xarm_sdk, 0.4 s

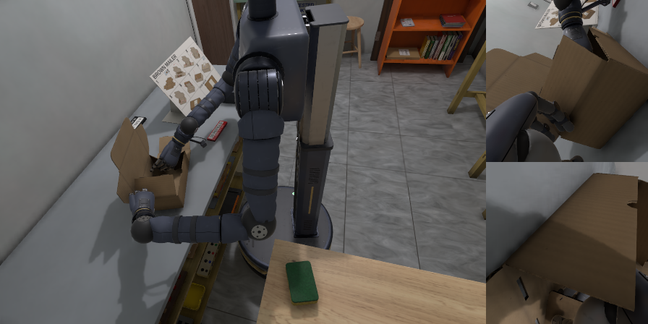R 517 6 785, 82 -2 -58, -4 100 -9, 2, tips 15 27 124, 24 45 123, 4 42 121, -12 47 122, -28 88 110. L 500 240 839, 53 -27 -80, -6 93 -36, 36, tips 15 -24 124, 21 -71 125, 8 -79 126, -13 -71 122, -28 -72 109. Base. Camera 54 734 1583, 10 -67 -73, -99 -2 -12
right.set_servo_cartesian([516.7, 5.5, 785.0, -171.1, 54.1, -170.4])
right.set_gripper_position(15)
right.move_thumb(14.8, 27.0, 123.7)
right.move_index(23.7, 44.9, 123.2)
right.move_middle(4.2, 42.4, 121.2)
right.move_ring(-12.5, 46.8, 121.7)
right.move_little(-28.1, 88.0, 109.6)
left.set_servo_cartesian([499.7, 240.3, 838.7, -155.9, 28.5, -164.2])
left.set_gripper_position(321)
left.move_thumb(15.3, -23.7, 124.3)
left.move_index(20.9, -70.7, 125.3)
left.move_middle(8.4, -79.2, 126.3)
left.move_ring(-12.8, -70.6, 121.6)
left.move_little(-27.5, -72.3, 109.0)
base.move(0.0, 0.0, 0.0)

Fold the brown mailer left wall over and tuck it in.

right.set_servo_cartesian([514.8, 6.7, 778.1, -170.9, 54.6, -170.1])
right.set_gripper_position(0)
right.move_thumb(17.8, 54.3, 114.2)
right.move_index(19.1, 36.2, 118.6)
right.move_middle(4.3, 42.3, 121.1)
right.move_ring(-12.5, 47.3, 121.4)
right.move_little(-27.9, 89.0, 109.6)
left.set_servo_cartesian([493.3, 230.1, 852.1, -139.1, 10.8, -158.0])
left.set_gripper_position(306)
left.move_thumb(15.2, -23.8, 124.3)
left.move_index(21.0, -69.3, 125.3)
left.move_middle(5.1, -75.4, 126.4)
left.move_ring(-12.9, -70.1, 121.7)
left.move_little(-27.6, -73.1, 109.0)
